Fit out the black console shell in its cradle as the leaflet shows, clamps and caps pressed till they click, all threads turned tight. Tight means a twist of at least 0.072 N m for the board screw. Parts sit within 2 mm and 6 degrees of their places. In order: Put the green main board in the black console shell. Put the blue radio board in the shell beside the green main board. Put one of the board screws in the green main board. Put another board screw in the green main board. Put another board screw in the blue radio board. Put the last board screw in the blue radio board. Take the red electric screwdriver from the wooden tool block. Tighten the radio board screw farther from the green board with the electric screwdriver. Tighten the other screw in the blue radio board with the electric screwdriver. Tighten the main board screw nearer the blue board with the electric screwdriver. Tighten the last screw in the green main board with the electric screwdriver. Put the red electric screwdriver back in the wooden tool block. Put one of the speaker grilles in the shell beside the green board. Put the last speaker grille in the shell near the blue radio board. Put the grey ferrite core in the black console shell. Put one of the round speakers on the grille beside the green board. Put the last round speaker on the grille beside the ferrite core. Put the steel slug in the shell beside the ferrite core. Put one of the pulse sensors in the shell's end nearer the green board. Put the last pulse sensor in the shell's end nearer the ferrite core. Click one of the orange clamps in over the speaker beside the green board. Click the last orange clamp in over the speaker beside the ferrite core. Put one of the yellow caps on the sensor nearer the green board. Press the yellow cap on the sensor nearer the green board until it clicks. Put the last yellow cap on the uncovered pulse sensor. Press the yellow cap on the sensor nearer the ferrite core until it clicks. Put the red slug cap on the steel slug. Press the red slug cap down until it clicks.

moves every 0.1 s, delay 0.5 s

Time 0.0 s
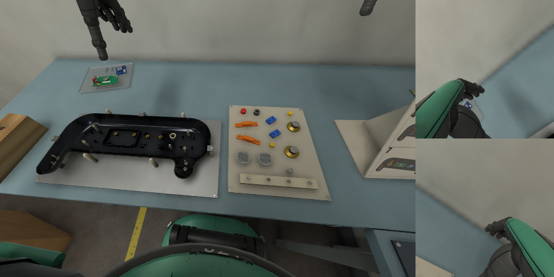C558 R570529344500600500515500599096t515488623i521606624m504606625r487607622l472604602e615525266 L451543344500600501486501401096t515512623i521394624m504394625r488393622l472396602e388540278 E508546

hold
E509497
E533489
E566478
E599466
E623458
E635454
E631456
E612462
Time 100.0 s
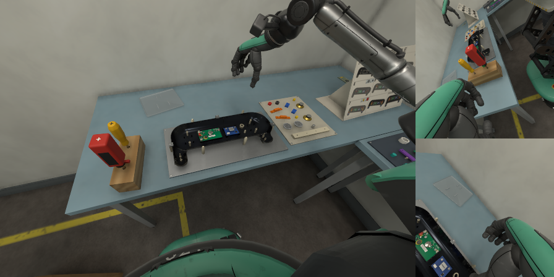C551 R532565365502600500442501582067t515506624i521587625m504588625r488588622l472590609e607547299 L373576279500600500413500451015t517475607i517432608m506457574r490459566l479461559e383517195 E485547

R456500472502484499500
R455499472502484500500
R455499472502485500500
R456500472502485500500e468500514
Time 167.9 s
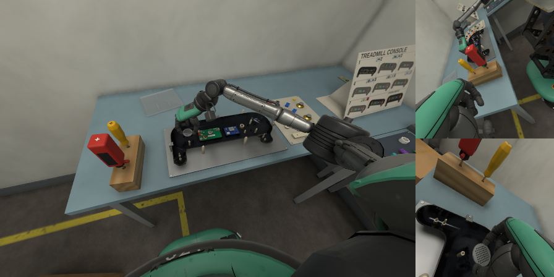C552 R487618353499600499400499503022t515521624i515571626m507544564r490542557l478541552e579570307 L373576278500600500413500451015t517475607i517432608m506457574r490459566l479461559e383517195 E485547

R500507500
R500508500
R500508500
R500508500t499509499
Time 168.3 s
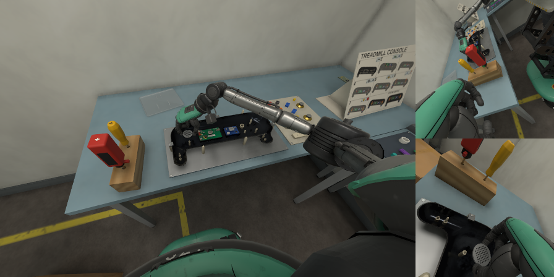C552 R487620352498600500400498502022t515521624i515571626m507544564r490542557l478541552e579571307 L373576278500600500413500451015t517475607i517432608m506457574r490459566l479461559e383517195 E485547

R500507500
R500506499
R500504500
R500502500
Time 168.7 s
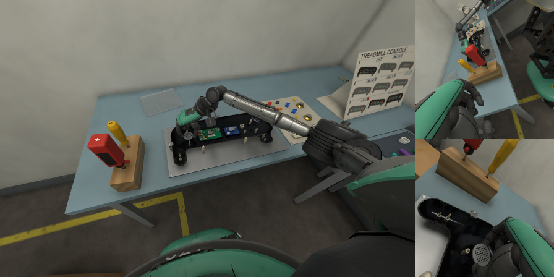C552 R487624353498600500400498502022t516520624i515570626m507544564r490542557l478541552e579572306 L373576278500600500413500451015t517475607i517432608m506457574r490459566l479461559e383517195 E485547

hold
hold
hold
Rt501507499i501494499
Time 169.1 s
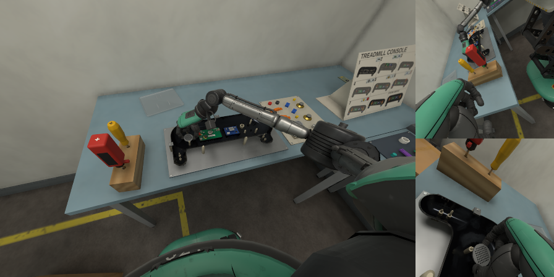C552 R487627352498600500400498502022t515520625i515570626m507544564r490542557l478541552e578573306 L373576278500600500413500451015t517475607i517432608m506457574r490459566l479461559e383517195 E485547

Rt500502500i500498500
Rt500499500i500501500
Rt500498500i500501500
Rt500498500i500502500
Rt500497500i500502500
Rt500495500i500504500
Rt500495500
Rt500495500
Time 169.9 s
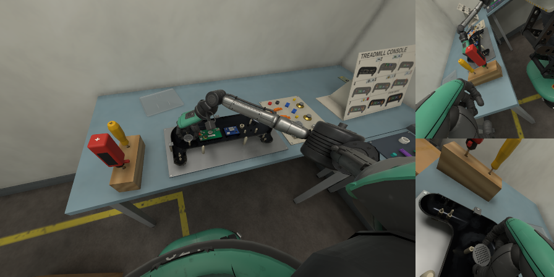C552 R487627352498600500400498502023t515520625i515572626m507544564r490542557l478541552e578574306 L373576278500600500413500451015t517475607i517432608m506457574r490459566l479461559e383517195 E485547

hold
hold
R500499500
R500497500
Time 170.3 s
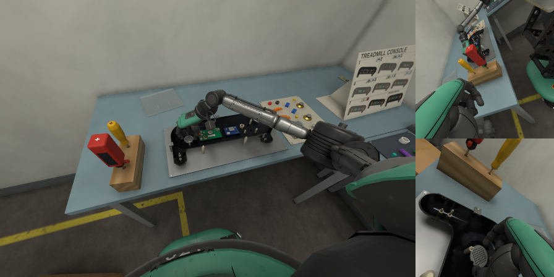C552 R487627352498600500400498502027t515517625i515574626m507544564r490542557l478541552e578574306 L373576278500600500413500451015t517475607i517432608m506457574r490459566l479461559e383517195 E485547

R500494500t500502500i500501500m500500502r500499501l500499501
R500492500t500504500m500499505r500500503l501498503
R500486500i500500499m500500506r500500504l500499503
R500478500m499500506r500500504l501498503
R500471500m499500505r500500503l500499504
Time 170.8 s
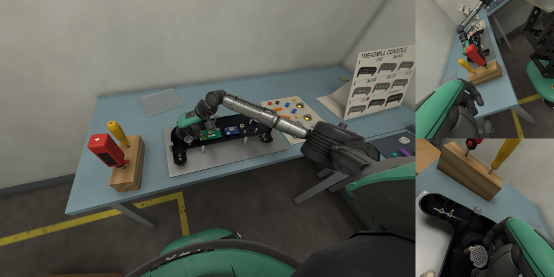C552 R487627352498600500400498502033t514513625i515576626m507544564r490542557l478541552e578574306 L373576278500600500413500451015t517475607i517432608m506457574r490459566l479461559e383517195 E485547

R500467499l501499504
R501471500m500500502r500500502l500501503
R501478500l500500502
R500488500m500500501l500500501
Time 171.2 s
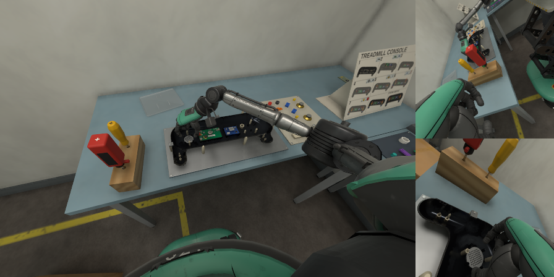C552 R487622353498600500400498502029t515516625i515577625m507544569r490542561l478540555e579572306 L373576278500600500413500451015t517475607i517432608m506457574r490459566l479461559e383517195 E485547

Rr500499501
hold
R500499500r500499501
Rr500499501
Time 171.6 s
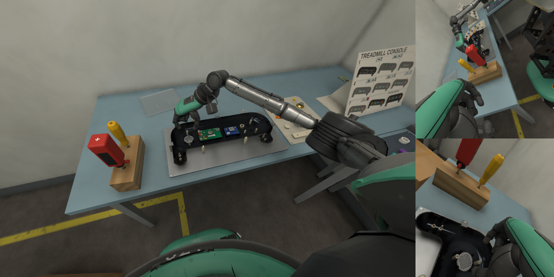C552 R487609353498600500400498502029t515516625i515577625m506544573r490542564l479539559e580568308 L373576278500600500413500451015t517475607i517432608m506457574r490459566l479461559e383517195 E485547

B500493500
B500481501
B500468501
B500457501
B500449501
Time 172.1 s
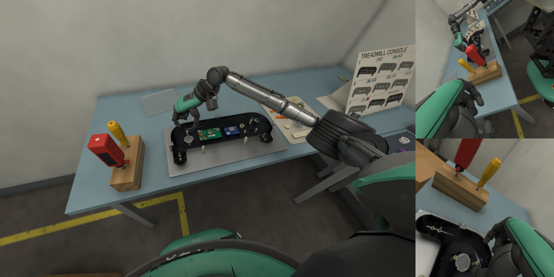C552 R487607352498600500400498502029t515516625i515577625m506543574r490541565l478539560e580567308 L373576278500600500413500451015t517475607i517432608m506457574r490459566l479461559e383517195 E485547

R503500500500500501500 B500446501
B500446501
B500450502
R498500500 B500457502
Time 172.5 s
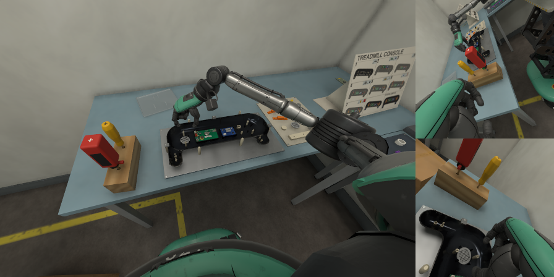C551 R487607353499600500400499502029t515516625i515577625m506543574r490540566l478539560e582567309 L374576279501600500413501451015t517475607i517432608m506457574r490459566l479461559e385517195 E485547

B500467501
B500479500
hold
hold
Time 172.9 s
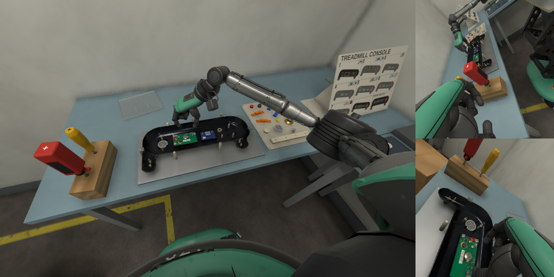C552 R487607352498600500400498502029t515516625i515577625m506543574r490540566l478539560e580568308 L373575278500600500413500451015t517475607i517432608m506457574r490459566l479461559e383517195 E485547

hold
hold
hold
hold
